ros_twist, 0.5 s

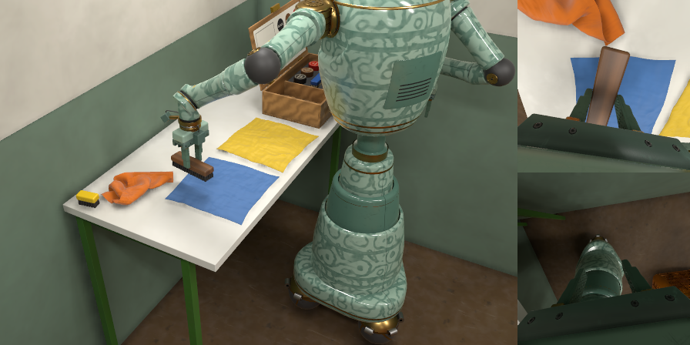R 106 -291 32, 0 0 -100, -77 -64 0, 64. L 60 639 113, 0 1 -100, 43 -90 -1, 41. Base. Camera -1331 1099 1075, 74 -36 -57, -45 -90 0

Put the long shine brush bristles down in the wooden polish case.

right_twist: {linear: {x: 0.000, y: 0.000, z: 0.000}, angular: {x: 0.00, y: 0.00, z: 0.00}}
right_gripper: {position: 0.064}
left_twist: {linear: {x: 0.113, y: -0.180, z: 0.033}, angular: {x: 0.00, y: 0.00, z: -0.61}}
left_gripper: {position: 0.031}
cmd_vel: {linear: {x: 0.000, y: 0.000}, angular: {z: 0.000}}
